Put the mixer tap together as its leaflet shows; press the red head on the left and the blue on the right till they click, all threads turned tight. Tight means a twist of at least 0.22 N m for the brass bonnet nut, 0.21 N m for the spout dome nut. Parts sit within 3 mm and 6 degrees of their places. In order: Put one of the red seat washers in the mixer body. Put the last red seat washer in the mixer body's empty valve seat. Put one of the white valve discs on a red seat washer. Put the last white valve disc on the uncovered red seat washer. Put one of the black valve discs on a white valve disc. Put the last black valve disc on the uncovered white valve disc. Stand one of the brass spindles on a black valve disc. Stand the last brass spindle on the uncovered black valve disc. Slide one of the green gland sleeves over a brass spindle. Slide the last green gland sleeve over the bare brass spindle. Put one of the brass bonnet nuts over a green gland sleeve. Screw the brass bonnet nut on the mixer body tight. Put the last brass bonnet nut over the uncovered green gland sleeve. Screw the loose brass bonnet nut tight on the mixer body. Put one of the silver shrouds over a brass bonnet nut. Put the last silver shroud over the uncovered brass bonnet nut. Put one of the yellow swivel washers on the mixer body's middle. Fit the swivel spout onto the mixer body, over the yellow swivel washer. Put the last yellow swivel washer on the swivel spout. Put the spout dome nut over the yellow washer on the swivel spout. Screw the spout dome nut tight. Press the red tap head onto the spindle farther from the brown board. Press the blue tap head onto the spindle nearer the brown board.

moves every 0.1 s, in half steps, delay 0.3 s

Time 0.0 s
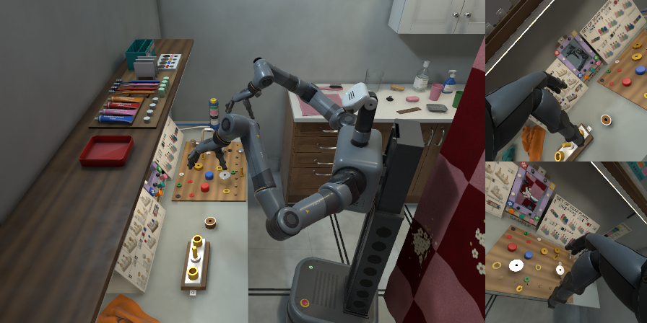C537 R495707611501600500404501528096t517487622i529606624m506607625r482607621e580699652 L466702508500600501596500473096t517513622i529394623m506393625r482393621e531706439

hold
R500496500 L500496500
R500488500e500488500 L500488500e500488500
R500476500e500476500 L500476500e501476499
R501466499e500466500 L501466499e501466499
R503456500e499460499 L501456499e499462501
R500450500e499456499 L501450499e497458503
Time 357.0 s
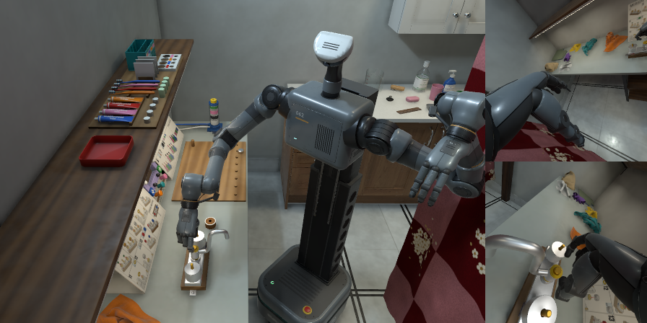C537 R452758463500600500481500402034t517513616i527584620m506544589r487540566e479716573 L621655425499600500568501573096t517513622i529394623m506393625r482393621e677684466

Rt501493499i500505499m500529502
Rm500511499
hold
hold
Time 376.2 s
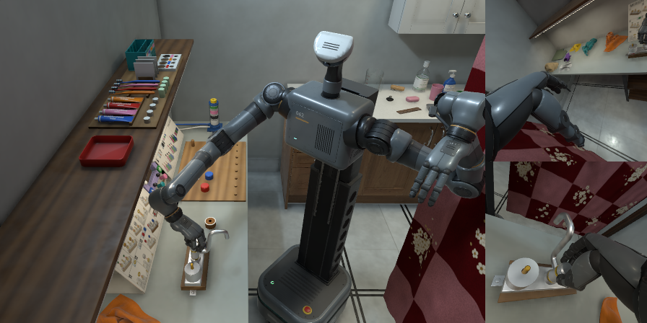C537 R454760464500600500588500452024t517526624i525566625m506568625r487540566e475704547 L621655426499600500568501573096t517513622i529394623m506393625r482393621e677684466

R501498499500606500500r500500497e533558582
R501498499500606500500t502519495r500500497
R500498497499606501500
R500498497499606501500t503519495m500489496r500501497e562554515
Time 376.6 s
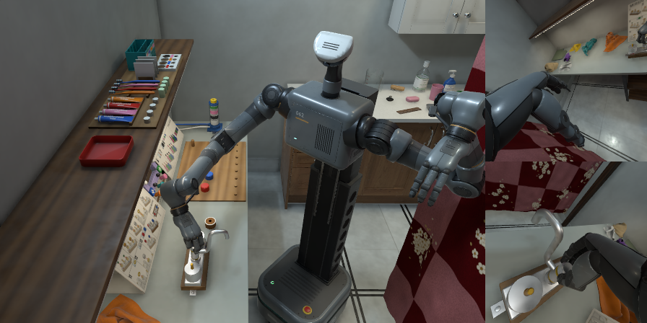C537 R454760464500600501547501412023t516527623i525565625m506568625r487541562e477712561 L621655426499600500568501573096t517513622i529394623m506393625r482393621e677684466

R499498499499608499500
R499498499500608500500
R499498499501600501500r500501498
R499496499500562503500
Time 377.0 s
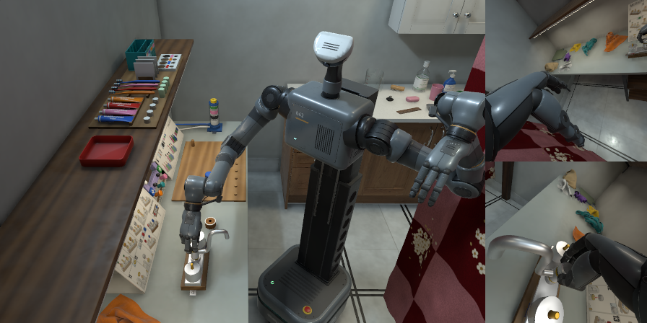C537 R455760463501600500461500408023t516527624i525565625m506568625r487541558e491726569 L621655425499600500568500573096t517513622i529394623m506393625r482393621e677684466

R499496501500524503500
R500496503500504500500
hold
hold
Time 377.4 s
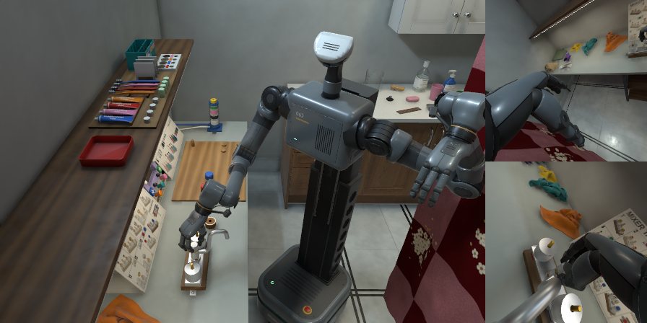C537 R455760462500600500424500435023t516527624i525565625m506568625r486542557e499730563 L621655425499600500568500573096t517513622i529394623m506393625r482393621e677684466

R500496503501502501500t502514496i499493498m500492497
R500496503501504501500t500505499i500498499m500497499
R499498501500502500500t500499500i500501500m500501500
R500498503500490500500t500499500i500501500m500501500
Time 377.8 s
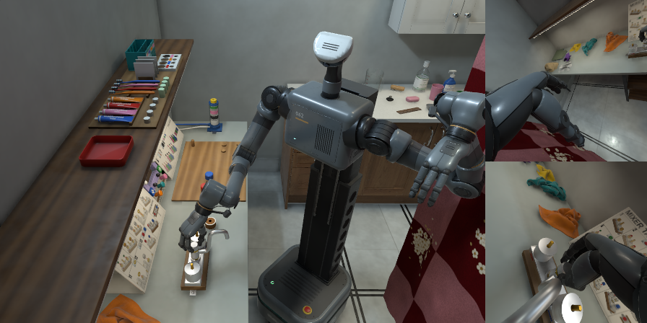C537 R455760462500600500423500436023t516527624i525565625m506568625r486542556e500731563 L620655425499600500568500573096t517513622i529394623m506393625r482393621e677684466

R499498504500454500500t500499500i500501500m500502500
R500500506501416499500t500498500i500502500m500502500
R501502504500400500500t500495500i501506500m500505500r500499502
R500500503500396500500m500504500r500499505
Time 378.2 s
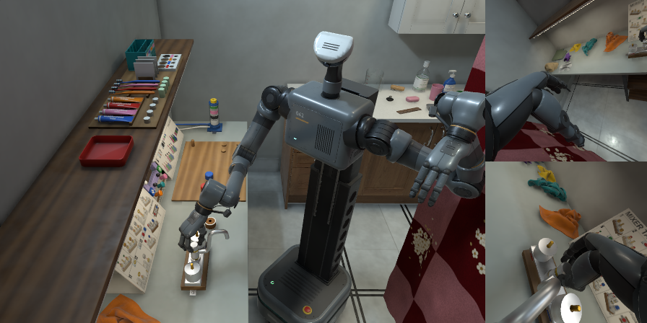C537 R455760463500600500432500427027t516525624i525568625m506570625r486542556e498730565 L621655425499600500568501573096t517513622i529394623m506393625r482393621e677684466

R497500503500396500500t500497500m500501500r500498506
R499500501499396499500i500500499r500499506
R499500501500396497500i500499500r500499505
R499498501500396497500t500505500i500496500m500496500r500500504
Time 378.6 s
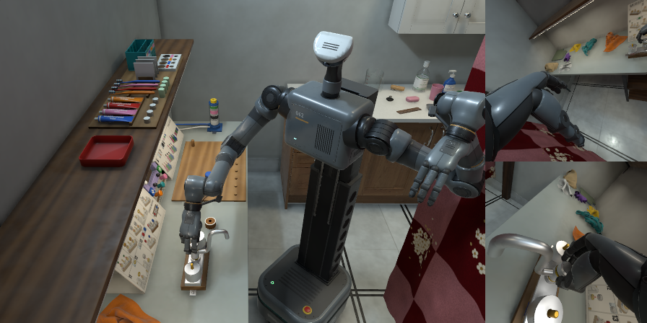C537 R455760463499600501491501400036t516521624i526573625m506575625r487541560e487724570 L620655426499600500568501573096t517513622i529394623m506393625r482393621e677684466

R500498500500396497500t500506500i499491500m500494499
R499498499499402499500t500506500i499494500m500494500
R499496499499434499500t500505500i499494500m500494500
R500498500501472499500t501504499i500498499m500498499
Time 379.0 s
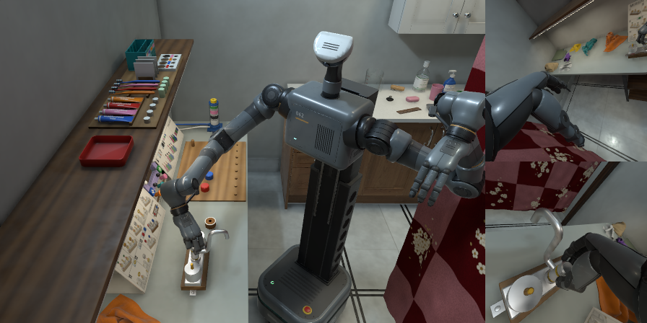C537 R454760464499600501562501422032t516523624i526571625m506572625r487540566e476711562 L621655425499600500568501573096t517513622i529394623m506393625r482393621e677684466

R501498501501490499500t501511497i500494498m500496498r500500498
R500498503500500500500t501518494i499491497m500494496r500500497
R501500501500540500500t501519494m500493497
R503500500501582501500t502519494i499490497m500492497r500500497
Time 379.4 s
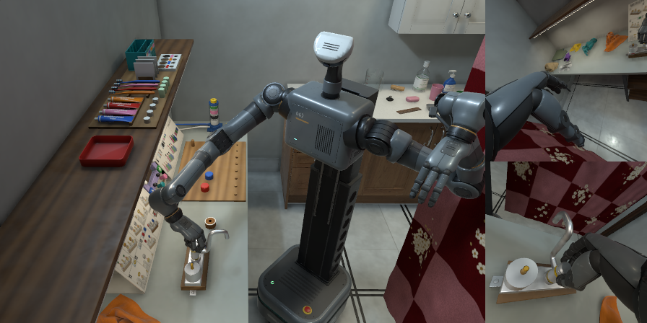C537 R454760463500600500588500453025t517525624i525567625m506568625r487540566e474703547 L621655425499600500568501573096t517513622i529394623m506393625r482393621e677684466

R504498501500602500500t502519495r500500497e520560598
R504498501500606500500
R503498500500606500500t504518495m500491497r500500497
R503498500499606501500e550554543
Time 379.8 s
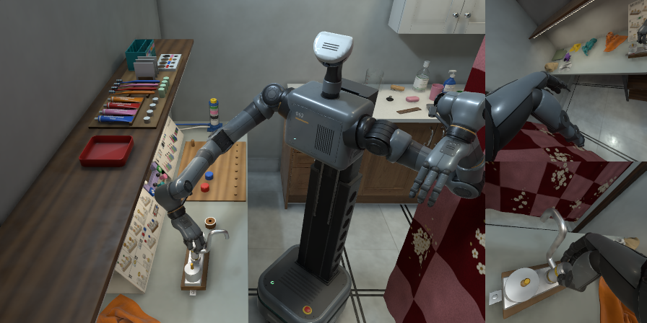C537 R454760463500600501555501417024t515527623i525566624m506568624r487540562e476711561 L620655425499600500568500573096t517513622i529394623m506393625r482393621e677684466

R503498497499606501500
R503498497499606501500r500501498
R501498499500608500500
R501498499500600500500
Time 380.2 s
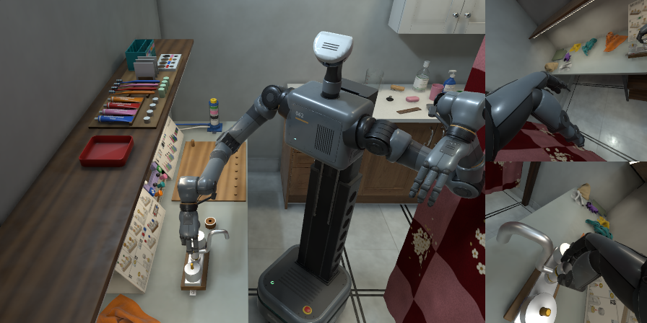C537 R454761463500600501480501402024t516527623i525566624m506568624r487540559e486722571 L620655425499600500568500573096t517513622i529394623m506393625r482393621e677684466

R501496499500562503500r500501499
R501496499500524503500
hold
hold
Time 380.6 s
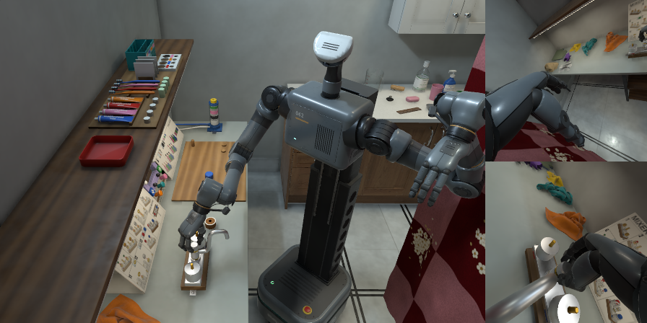C537 R454761463500600500425500434024t516527623i525566624m506568624r487542558e497730564 L621655425499600500568500573096t517513622i529394623m506393625r482393621e677684466

Rt503513497i499492498m500494498r500501499
hold
R503496500
R503494500
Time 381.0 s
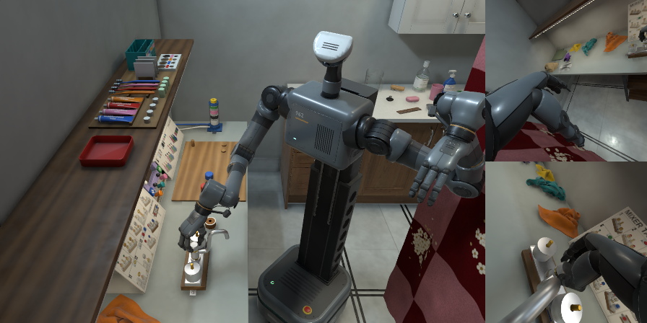C537 R454761463500600500423500436024t516527623i525566624m506568624r486542557e498730564 L620655425499600500568501573096t517513622i529394623m506393625r482393621e677684466

Rt503514496
Rt503516496i499491498m500492498
Rt503518495i499490497m500492497
Rt503519495i499489497m500491497
R503494500500502500500t502509498i500495499m500495499
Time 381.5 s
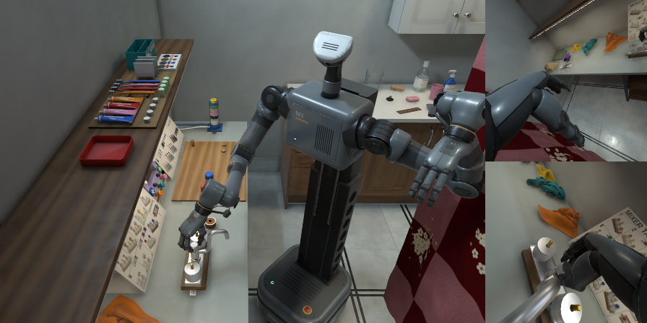C537 R454760463500600500423500436024t516527623i525566625m506568625r486543556e498730564 L620655425499600500568500573096t517513622i529394623m506393625r482393621e677684466

R503494500500504500500t501500500i500501500m500501500
Rt500499500
R503496500500498500500t500498500i500502500m500501500
R501500501501474499500t500498500i500502500m500502500
R500502503501434499500t500497500i500503500m500502500
R499502504500406500500t500497500i500503500m500503499
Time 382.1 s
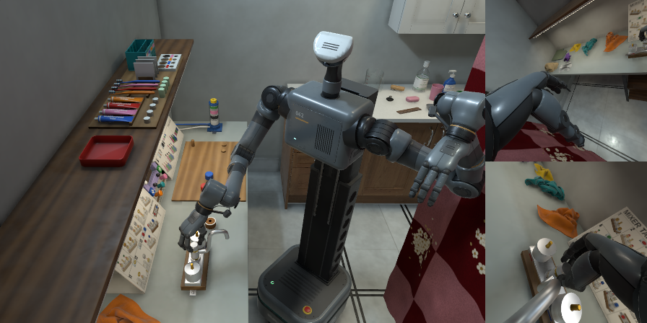C537 R455760462500600500423500437028t516525624i525568625m506570625r486543556e498730563 L621655425499600500568501573096t517513622i529394623m506393625r482393621e677684466

R499500504500398500500t500497500i500503500r500500501
R499500504500396500500m500501500r500499505
R499500504499396499500t501499500
R499500501499396499500m500499500r500499505
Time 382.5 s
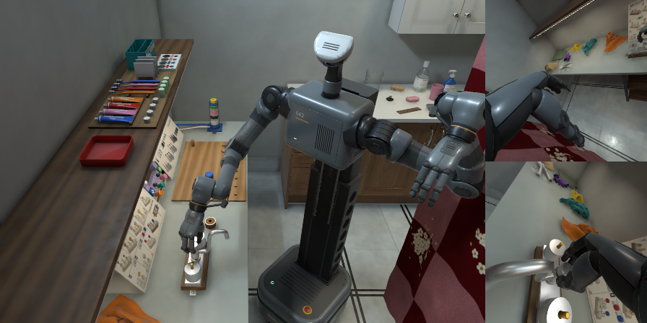C537 R455760463500600501472501404034t516522624i526572625m506573625r486543556e487724570 L621655426499600500568501573096t517513622i529394623m506393625r482393621e677684466

R497500500500396500500r500499505
R496500501501398499500t500505500i499494500m500494500r500498505
R499500501500396497500m500495500r500499504
R499498501500418497500t500505500i499494500m500495500
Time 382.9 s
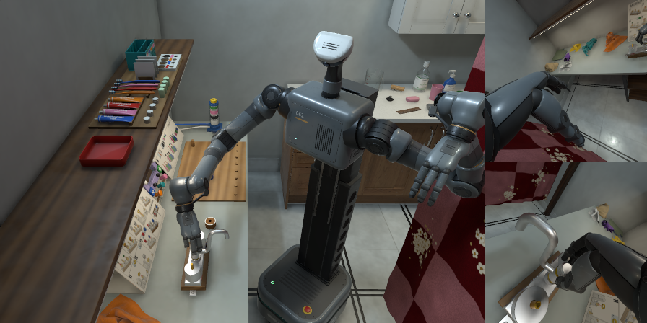C537 R454760463499600500547501412035t517521624i526573625m506573625r487541563e476711564 L621655425499600500568501573096t517513622i529394623m506393625r482393621e677684466

R500498500501456499500t500499500m500499500
R500498500500482500500t500507499i500497499m500497499r500500499
R501500501500492500500t501514497i500494498m500494498r500500497
R501500501500520500500t501519495i499492497m500492497
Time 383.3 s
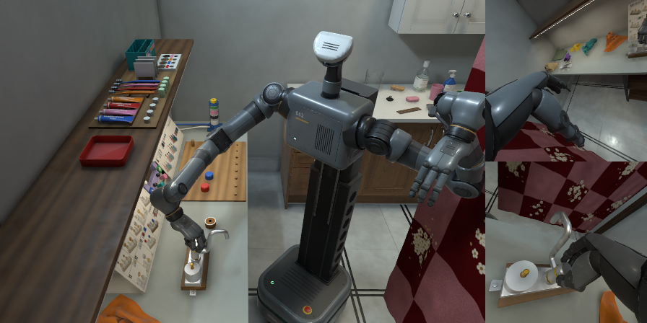C537 R454760463500600500587500451027t517524624i525567625m506568625r487540567e473702548 L621655425499600500568501573096t517513622i529394623m506393625r482393621e677684466

R503500500501564499500r500500497
R503500500500594500500t502519495i499491498m500491497r500500497
R504500501500604500500r500500497e523556592
R503500500500606500500r500500497
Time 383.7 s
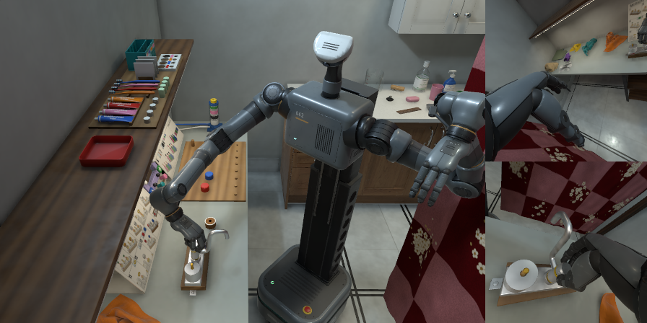C537 R454760463500600500577500436024t516526623i525566624m506567624r487541564e473705554 L620655425499600500568500573096t517513622i529394623m506393625r482393621e677684466

R503500500500608500500r500500497
R504500499500606500500e552556533
R503500497499606501500t504518495r500501498
R501500499499608501500
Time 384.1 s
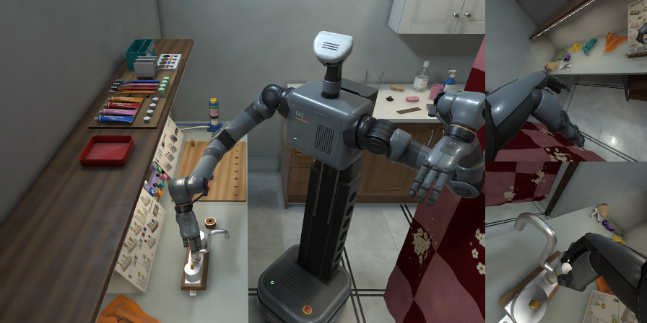C537 R454760463500600501519501402024t516526623i525566625m506567625r487541560e477714567 L621655425499600500568500573096t517513622i529394623m506393625r482393621e677684466

R501500499500608500500
R503498497500584500500r500501499
R504498499501542501500
hold
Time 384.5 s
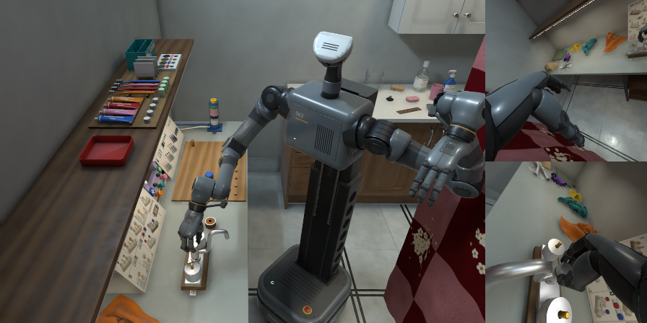C537 R454760463501600500436500423024t516526623i525566625m506567625r487541558e493727567 L620655425499600500568500573096t517513622i529394623m506393625r482393621e677684466

hold
hold
R503498500500502500500t502509498i500495499m500495499
R503498500500504500500t499500500i500499500m500499500
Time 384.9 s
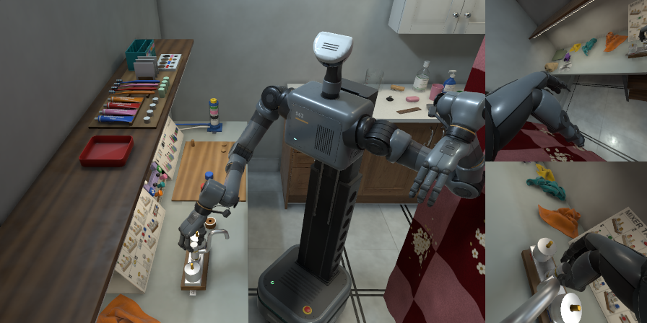C537 R454760463500600500423500436024t516526623i525566625m506567625r487542557e496729564 L620655425499600500568500573096t517513622i529394623m506393625r482393621e677684466

Rt500499500i500501500m500501500
R503500500503490500500t500498500i500501500m500501500
R501500501503452500500t500498500i500502500m500502500
R501500501501416501500t500497500i500502500m500502500
